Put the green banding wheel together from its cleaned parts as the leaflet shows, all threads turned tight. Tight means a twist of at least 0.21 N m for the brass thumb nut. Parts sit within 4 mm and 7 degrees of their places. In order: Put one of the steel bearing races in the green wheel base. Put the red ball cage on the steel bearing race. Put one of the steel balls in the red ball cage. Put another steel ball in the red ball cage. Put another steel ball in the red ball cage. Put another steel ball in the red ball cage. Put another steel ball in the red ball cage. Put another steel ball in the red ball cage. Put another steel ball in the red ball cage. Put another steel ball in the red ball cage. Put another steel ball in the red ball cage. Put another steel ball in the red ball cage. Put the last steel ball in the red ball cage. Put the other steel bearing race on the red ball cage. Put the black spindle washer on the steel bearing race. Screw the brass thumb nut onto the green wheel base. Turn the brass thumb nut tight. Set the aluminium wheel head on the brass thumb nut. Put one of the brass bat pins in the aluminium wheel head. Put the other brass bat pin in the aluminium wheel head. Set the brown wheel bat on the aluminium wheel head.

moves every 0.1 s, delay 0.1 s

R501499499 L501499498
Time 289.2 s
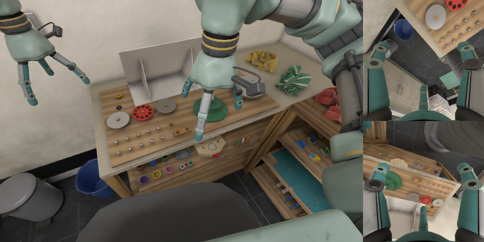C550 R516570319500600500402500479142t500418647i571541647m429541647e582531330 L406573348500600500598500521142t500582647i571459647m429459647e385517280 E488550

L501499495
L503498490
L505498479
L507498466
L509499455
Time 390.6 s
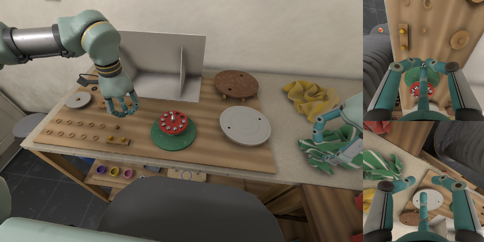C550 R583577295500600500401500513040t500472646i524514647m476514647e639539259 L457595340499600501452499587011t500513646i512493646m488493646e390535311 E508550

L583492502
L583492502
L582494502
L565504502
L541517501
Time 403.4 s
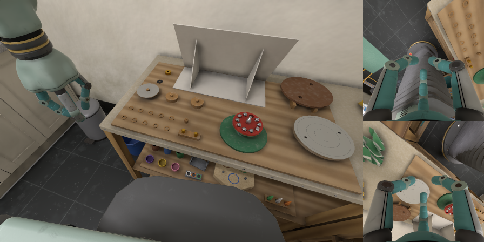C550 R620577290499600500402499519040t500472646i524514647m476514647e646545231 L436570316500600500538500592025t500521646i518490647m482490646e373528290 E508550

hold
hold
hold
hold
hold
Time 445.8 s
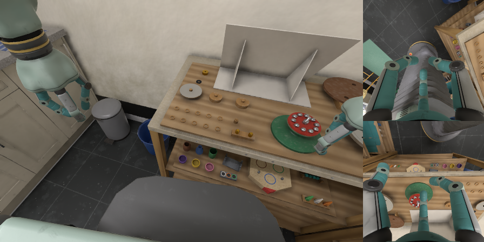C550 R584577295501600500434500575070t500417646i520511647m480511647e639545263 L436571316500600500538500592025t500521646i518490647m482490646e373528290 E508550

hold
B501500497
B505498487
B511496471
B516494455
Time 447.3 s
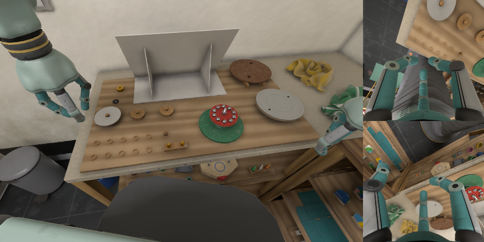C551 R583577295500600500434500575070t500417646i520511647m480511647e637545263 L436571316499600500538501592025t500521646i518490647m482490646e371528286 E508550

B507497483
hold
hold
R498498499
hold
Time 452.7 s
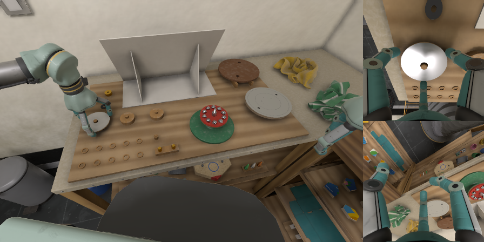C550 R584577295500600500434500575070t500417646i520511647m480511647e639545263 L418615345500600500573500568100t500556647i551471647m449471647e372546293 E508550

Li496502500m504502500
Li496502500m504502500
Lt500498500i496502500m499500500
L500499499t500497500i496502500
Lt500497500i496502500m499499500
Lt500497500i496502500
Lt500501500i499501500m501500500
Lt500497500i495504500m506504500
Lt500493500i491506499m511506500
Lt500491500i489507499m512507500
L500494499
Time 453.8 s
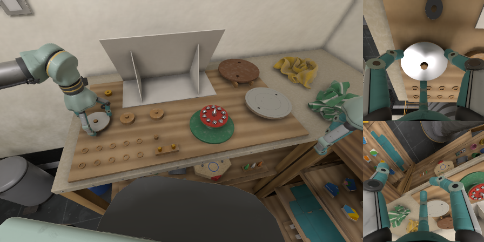C550 R584577295500600500434500575070t500417646i520511647m480511647e639545263 L418615345500600500573500568091t500554647i544474647m452472647e372546293 E508550

L500487499m509506500
L504472499
L511454499i490507499
L527446499e513474514
L547452499e524472526
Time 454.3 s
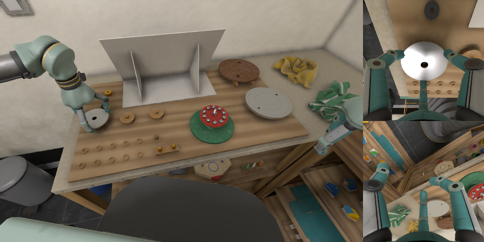C550 R584577295500600500434500575070t500417646i520511647m480511647e639545263 L420605345500600500573500568091t500554647i544474647m452472647e373542293 E508550

L565467498e534478537
L575482499
L579490499
L579495499
L579495498
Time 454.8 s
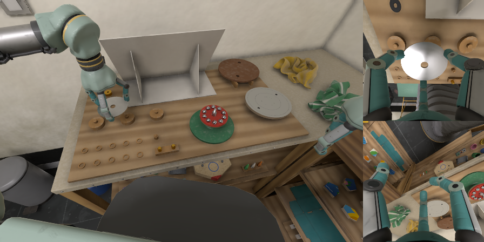C550 R584577295500600500434500575070t500417646i520511647m480511647e639545263 L444594345499600500573500568091t500554647i544475647m452472647e385535307 E508550

L579495498
L579494498
L579495498i491508499m509507500
L579495499
L579495499
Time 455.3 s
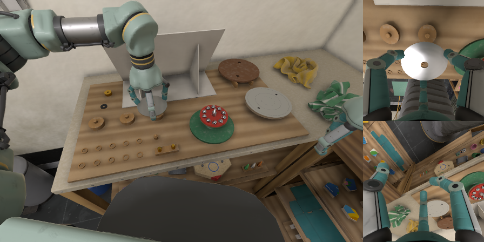C551 R584577295500600500434500575070t500417646i520511647m480511647e639545263 L478593345499600500573501568091t500554647i544475647m452473647e411533323 E508550

L578495499
L578495498
L576495498
L573496498
L559500499
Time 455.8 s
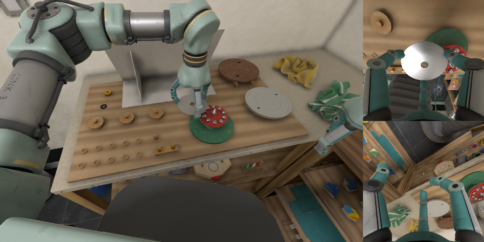C551 R583577295500600500434500575070t500417646i520511647m480511647e638545263 L514592346499600499573501568091t500555647i544475647m452473647e449532331 E508550

L537508499
L516512499
hold
hold
hold
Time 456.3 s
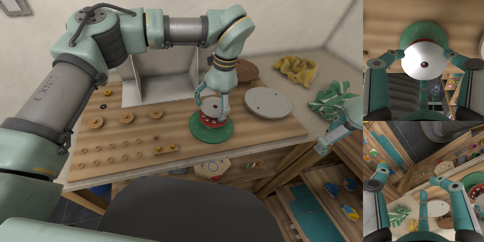C551 R583577295500600500434500575070t500417646i520511647m480511647e638545263 L527595346500600500573501568091t500555647i544475647m452473647e458535330 E508550

hold
L500498499
hold
hold
Li491508499m508507499
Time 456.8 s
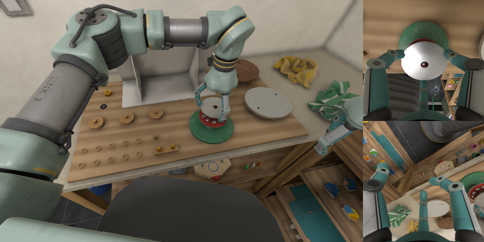C551 R583577295500600500434500575070t500417646i520511647m480511647e638545263 L528595346500600500573500568091t500555647i544475647m452473647e458535331 E508550

hold
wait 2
L498500497
L497503495
L497508495
L497511496
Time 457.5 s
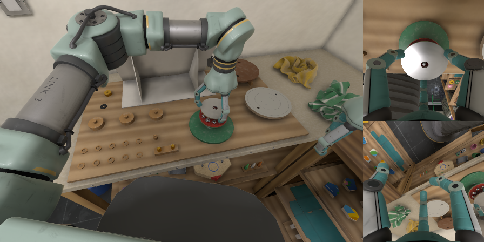C551 R583577295500600500434500575070t500417646i520511647m480511647e638545263 L527596345500600500573500568091t500555647i544476647m452474647e458535331 E508550

L498512497
L499510498
hold
L499501499
hold
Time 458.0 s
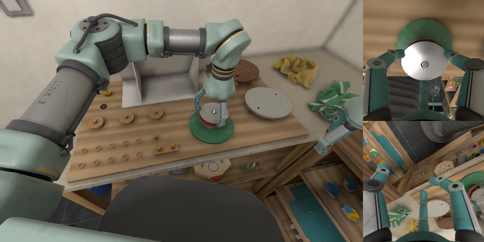C551 R583577295500600500434500575070t500417646i520511647m480511647e638545263 L527601344500600500573500568091t500555647i544476647m452474647e458538331 E508550

hold
hold
hold
L498499499
hold
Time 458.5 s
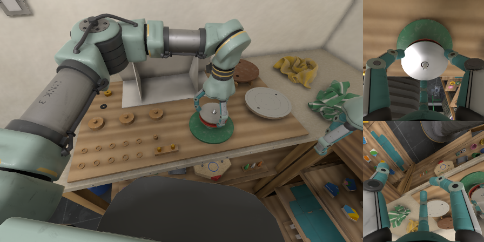C551 R583577295500600500434500575070t500417646i520511647m480511647e638545263 L527601344500600500573500568091t500555647i544476647m452474647e458538331 E508550

hold
Li492508499m507506500
hold
hold
hold
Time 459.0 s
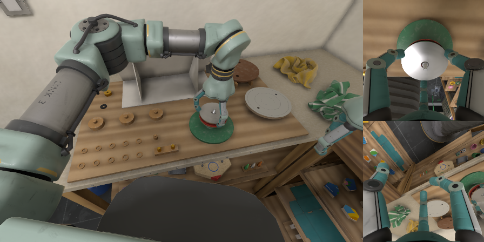C551 R583577295500600500434500575070t500417646i520511647m480511647e638545263 L527601345500600500573500568091t500555647i544476647m452474647e457538331 E508550

hold
hold
hold
hold
hold
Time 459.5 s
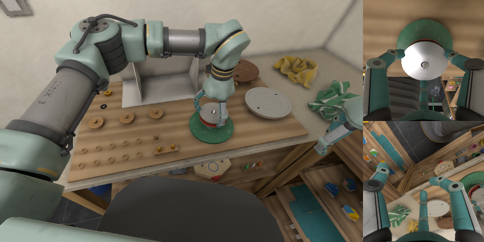C551 R583577295500600500434500575070t500417646i520511647m480511647e638545263 L527601345500600500573500568091t500555647i544476647m452474647e457538331 E508550

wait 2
Lt500491500m506506500
Lt500498501i498503501m501502501
Lt500511503i511494503m491495502
Lt500519502i518488502m482488501
Lt500521499i521486499m480486499
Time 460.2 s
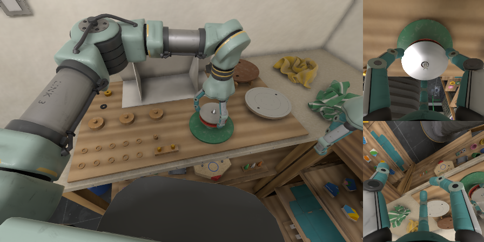C550 R583577295500600500434500575070t500417646i520511647m480511647e638545263 L527601345500600500573500568103t500562649i550474649m447471649e458538331 E508550

Lt500514498i514490498m486490498
Lt500508498i510493497
Lt500504499
Lt500504499
Rt500508501i513507500m487507500 L499498498t500497500i498501500m502501500
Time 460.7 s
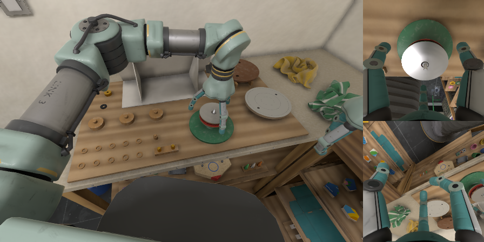C551 R583577295500600500434500575070t500417646i520511647m480511647e638545263 L527601345500600500573500568142t500582647i570460647m429459647e458538331 E508550

Rt500522501i518511500m482510500 L499491498t500487500i490506500m510506500
Rt500522500 L498482499t500488500i490506500
Rt500520499 L489472499501494500500t500491499i491505499m508505499
Rt500516499 L477468498500486500500t500494499i491505499m508505499
Rt500514500 L460475497500476500500t500495500i490506500m509505500
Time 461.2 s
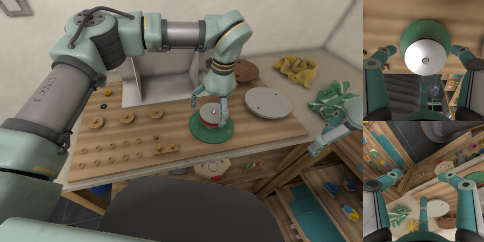C551 R583577295500600500434500575078t500444647i537522647m463521647e638545263 L525595344500600500571500570120t500568647i558466647m441466647e457535331 E508550

Rt500501500i497498499m503499499 L448485497500469500500t500495500i489506500m510505500
Rt500506499i489493497m511494497 L441495497500464500500t500493500i489507500m510506500
Rt500502500i499499500m501500500 L440499498500463500500t500492500i489506500m510506500e443510498
Rt500509499i496497499m504497499 L440500497500462500500t500492500i489506498m510506500e445514496
Rt500502500i507504501m493504501 L440500497500462500500t500492500i489506493m510506497e444512492
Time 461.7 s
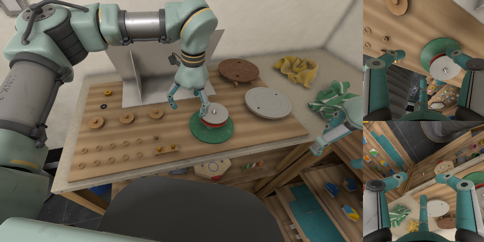C551 R583577295500600500434500575064t500455646i532519646m468519646e639545263 L504591344500600501531499595090t500558647i542476646m455474647e437533330 E508550

L440500496500462500500t500492500i490506490m510506493e446510489
L439500497500462500500t500491500i489506489m510506489
L439501498499463500500t500489497i492505493m511506489
L440503499499463500500t500488492i497502496m509505492
L440505500500464500500t500488489i498501498m503502496
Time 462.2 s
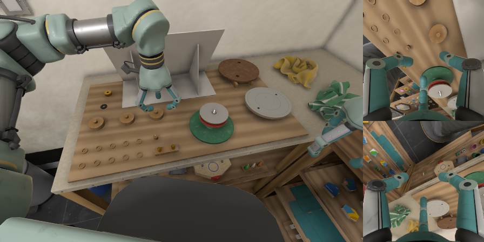C550 R584577295500600500434500575071t500457646i538522646m462522646e639545263 L476591343500600500471500596052t500541643i526485633m473485634e409539323 E508550

L441505501500464500500t500488489i498501499m502501499
L440505501500465500500t500491496i497502499m503502499
L440505500500465500500t500496502i491505496m509505496
L440506501500464501500t500505503i500500501m501500500
L441506502500464501500t500501497i502499501m498499501
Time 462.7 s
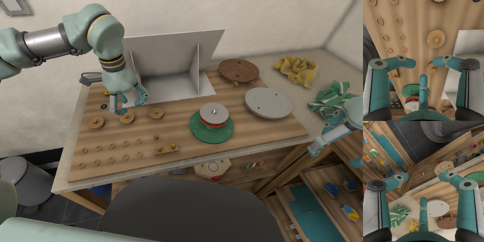C550 R584577295500600500434500575071t500457646i538522646m462522646e639545263 L451594343501600501427500568036t500531637i520488631m480488631e388543311 E508550

L443506509500463500500t500498496
L445507515500464500500
L450507526500467500500t500498498i495503497m505503497
L455508534500472500500t500499499i501500500m499500500
L462508542500476500500
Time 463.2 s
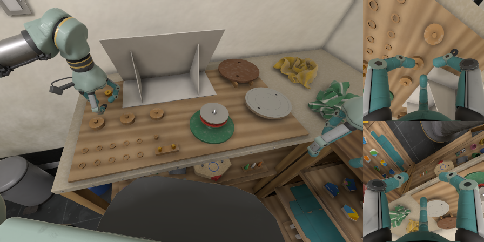C550 R584577295500600500434500575071t500457646i538522646m462522646e639545263 L431597349500600500404500528037t500529633i522487631m478488631e379546302 E508550

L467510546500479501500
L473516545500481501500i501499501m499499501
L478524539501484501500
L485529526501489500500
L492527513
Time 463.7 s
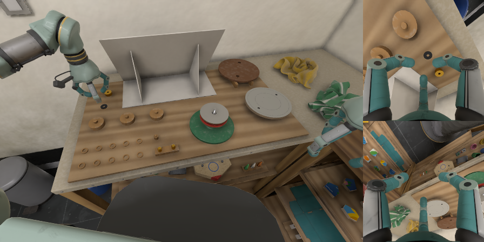C551 R584577295500600500434500575071t500457646i538522646m462522646e639545263 L417604367500600500400500498040t500528632i524486633m476486633e382549305 E508550

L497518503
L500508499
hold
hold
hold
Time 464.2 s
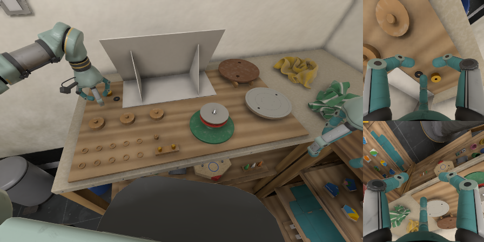C550 R584577295500600500434500575071t500457646i538522646m462522646e639545263 L416611369500600500400500496040t500528632i524486633m476486633e383553307 E508550

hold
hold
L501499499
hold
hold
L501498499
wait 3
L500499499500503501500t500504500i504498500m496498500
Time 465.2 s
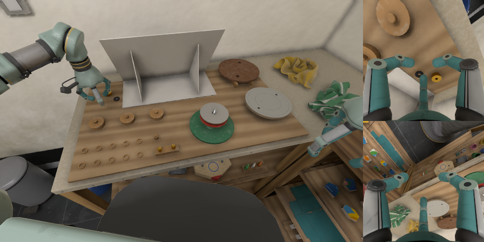C550 R584577295500600500434500575071t500457646i538522646m462522646e639545263 L417611370500600500400500496040t500528632i524486633m476486633e383553307 E508550

L499499500500506501500t500507506i511494510m489494510
L498499501499509501500t500516513i516491513m484491513
L497498502499511501500t500522512i521488511m479488511
L498498503499512501500t500525507i521488505m479487505
L498498503499512501500t500518503m485491502
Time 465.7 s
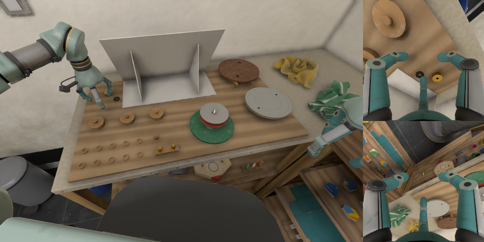C550 R584577295500600500434500575071t500457646i538522646m462522646e639545263 L416611370499600499400499506084t500549645i544475646m456475646e384552308 E508550

L498498503499512501500t500510500
L497498502499512501500t500505500i503498500
L497499502499512501500
L497499502499512501500
L498498503499512501500
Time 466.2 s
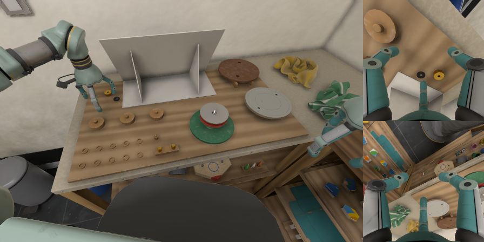C551 R584577295500600500434500575071t500457646i538522646m462522646e639545263 L415611372497600498403498522111t500564647i555468647m445468647e385551309 E508550

L498498503499512501500
L498498502499512501500
L498499502499512501500
L498499502499513501500
L498500501499512502500
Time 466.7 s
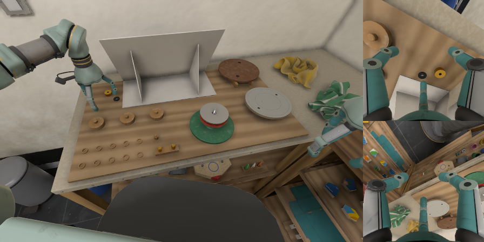C551 R584577295500600500434500575071t500457646i538522646m462522646e639545263 L414610373496600497409497541112t500564647i555468647m445468647e387550310 E508550

L498500501499511501500
L498500501500509501500
L499501501500506500500
L499502500
L499502500
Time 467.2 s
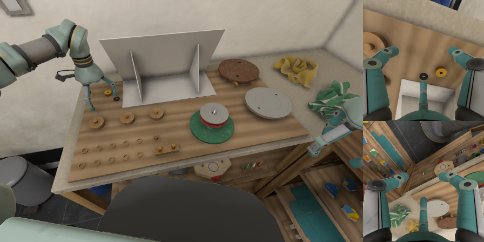C551 R584577295500600500434500575071t500457646i538522646m462522646e639545263 L413611374494600497415497553112t500564647i555468647m445468647e388549311 E508550

L499502499
L500502499
L501503499
L500502499
L500502499
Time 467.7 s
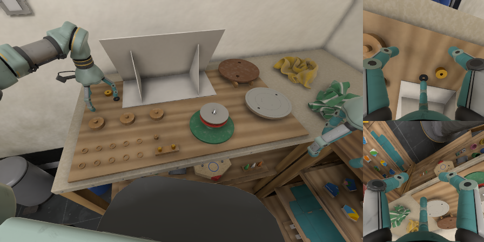C551 R584577295500600500434500575071t500457646i538522646m462522646e639545263 L413613374494600497416497553112t500564647i555468647m445468647e388550311 E508550

L500502499
L500503499
L500504499
L500505499
L500505498
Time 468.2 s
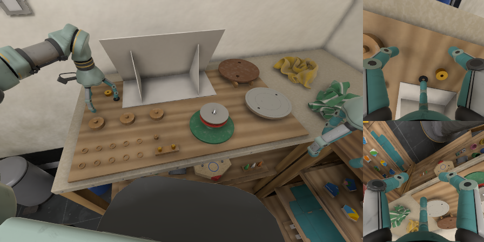C551 R584577295500600500434500575071t500457646i538522646m462522646e639545263 L413615374494600497415497553112t500564647i555468647m445468647e388551311 E508550

L500504499
hold
L500502498
L498502496
L495502494m499499500
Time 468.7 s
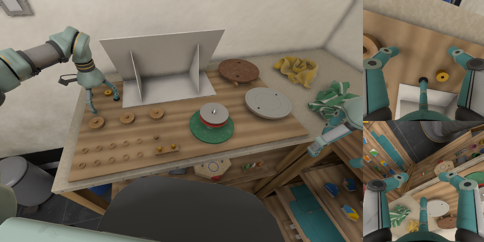C550 R584577295500600500434500575071t500457646i538522646m462522646e639545263 L413616375495600497415497553111t500564647i555468647m445468647e388552311 E508550

L492502491
L490502489
L489501487
L488501487m505501501
L488501487
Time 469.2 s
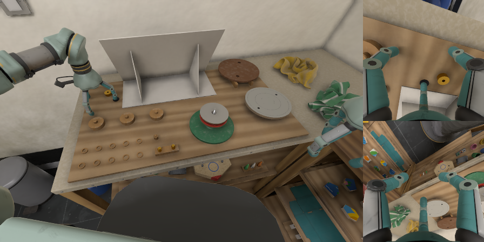C550 R584577295500600500434500575071t500457646i538522646m462522646e639545263 L410616372495600498415497553115t500564647i555468647m440466646e385552308 E508550

L488501487m506502501
L488501487m507503501
L488501486m508504501
L488501486
L488501487m507504502
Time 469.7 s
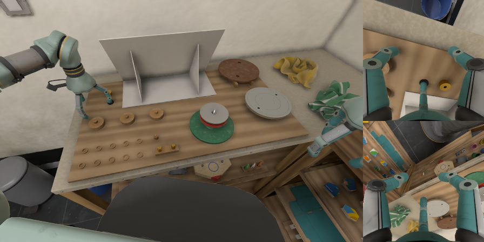C550 R584577295500600500434500575071t500457646i538522646m462522646e639545263 L405616367495600498415497553113t500564647i555468647m443467646e379552303 E508550

L489501488m507503502
L490501490m507503502
L493499493
L496495496m506503501
L498490498
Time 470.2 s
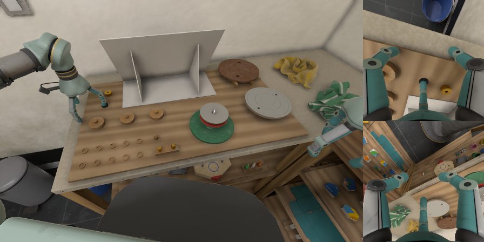C550 R584577295500600500434500575071t500457646i538522646m462522646e639545263 L402616363495600497415497553111t500564647i555468647m446468647e377552300 E508550

L499485499m503502500
L500484499m497499499
L500487498m495498499
L500492498
hold
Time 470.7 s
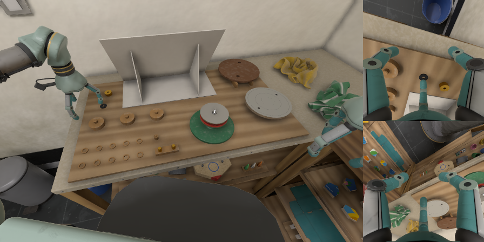C550 R584577295500600500434500575071t500457646i538522646m462522646e639545263 L401611363494600497415497553110t500564647i555468647m447469647e377549300 E508550

Lm498499500
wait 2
L503498500500497500500t500495500i496502500m504502500
L505499501501495500500t500488500i490506500m510506500
L507499503501492500500i490506500m510506500
L508500503501491500500t500492500i490506500m510506500
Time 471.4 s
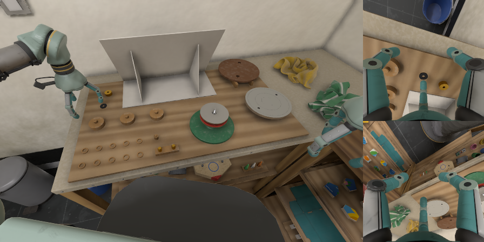C550 R584577295500600500434500575071t500457646i538522646m462522646e639545263 L402611363494600497414496550097t500556647i549472647m451471647e377550300 E508550

L509499504501490499500i490506499m510506499
L509499503501489499500t500497500i490506496m510506496
L508499503501489499500t500495500i489506492m510506492
L508499503501490499500t500491497i488507487m512507487
L508499503501490499500t500488493i490506490m510506490
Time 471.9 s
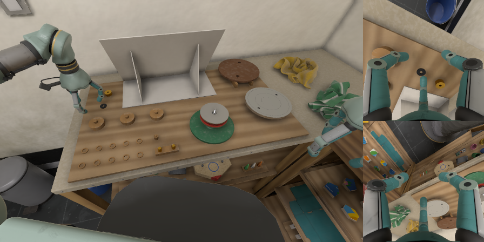C550 R584577295500600500434500575071t500457646i538522646m462522646e639545263 L405611365495600497408497538071t500549647i535480643m465480643e379550302 E508550

L509499504501490499500t500488489i497502494m503502494
L509499503501490499500t500488488i498501498m503502498
L509499503501490499500t500490494i497501499m503502499
L508499503501490499500t500493501i491505496m509505496
L508499503501490499500t500504502i499501500m501501500
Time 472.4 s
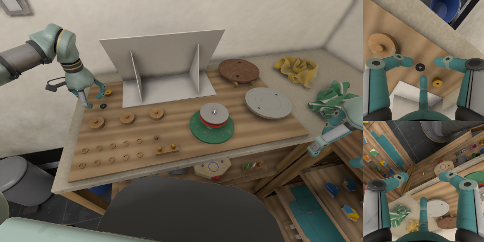C550 R584577295500600500434500575071t500457646i538522646m462522646e639545263 L409611367497600498403498523042t500529634i525486632m475486632e381552304 E508550

L508500503501490499500t500501498
L509500503501489499500t500498496i503498502m497498502
L509500503501489500500t500497497
L508500504501489500500
L507501503501489499500
